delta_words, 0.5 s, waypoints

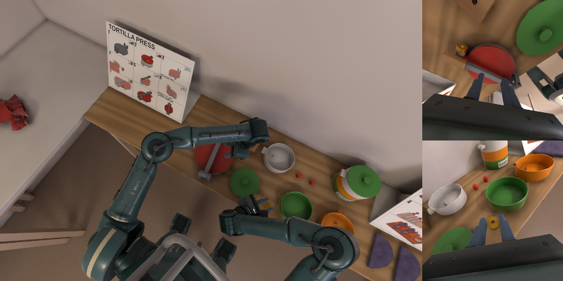R 229 864 78, 76 58 30, 37 -1 -93, 27. L 80 802 277, -35 93 3, -8 0 -100, 38. Base. Camera 923, 2 93 37, 100 -2 0

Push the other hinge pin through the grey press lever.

R right 0 close 26 L right 38 up 5 away 27 tipaway 4 cw 35 tipleft 10 B500500500
